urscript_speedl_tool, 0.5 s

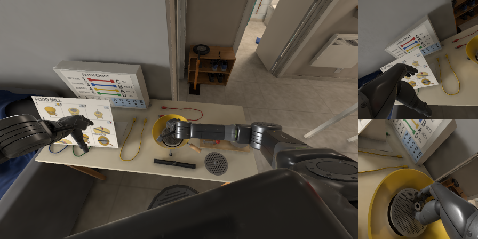R -38 656 376, 1 100 4, -43 -3 90, 15, tips 15 29 124, 24 59 125, 6 59 126, -10 42 59, -22 40 54. L -350 439 238, 0 100 0, 27 0 -96, 96, tips 15 12 123, 21 -106 124, 4 -106 125, -13 -107 122, -28 -104 102. Base. Head -16 54. Camera 1467, 0 81 58, 100 0 0

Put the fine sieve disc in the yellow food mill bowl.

speedl(in_tool([0.001, -0.002, 0.061, 0.00, 0.00, 0.00]), a=5) # right
rq_move(253) # right
set_thumb([0.000, 0.000, 0.000]) # right
set_index([0.000, 0.000, 0.000]) # right
set_middle([0.000, 0.000, 0.000]) # right
set_ring([0.000, 0.000, 0.000]) # right
set_little([0.000, 0.000, 0.000]) # right
speedl(in_tool([0.000, 0.000, 0.000, 0.00, 0.00, 0.00]), a=5) # left
rq_move(0) # left
set_thumb([0.000, 0.000, 0.000]) # left
set_index([0.000, 0.000, 0.000]) # left
set_middle([0.000, 0.000, 0.000]) # left
set_ring([0.000, 0.000, 0.000]) # left
set_little([0.000, 0.000, 0.000]) # left
set_base([0.000, 0.000, 0.000])
set_head([0.00, 0.00])
